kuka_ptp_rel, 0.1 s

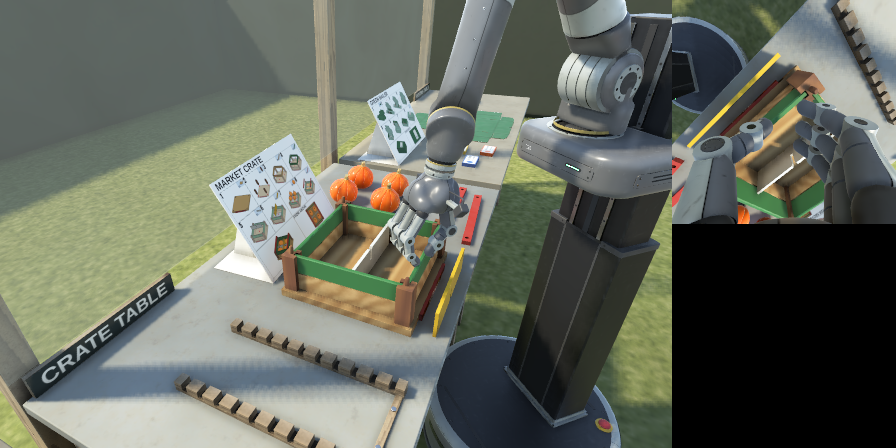R joints -4 29 -4 140 29 4 -31, 441 8 175, 15 1 -99, 99 2 15, 30, tips 0 -28 176, 30 26 178, 0 26 178, -30 26 178. Torso joints 918. Base. Camera 833 663 677, -25 -83 -51, -95 30 -2

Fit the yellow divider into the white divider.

PTP_REL {A1 -5.39, A2 0.43, A3 -2.52, A4 1.13, A5 5.73, A6 -1.35, A7 6.68}
GRIP(29.8)
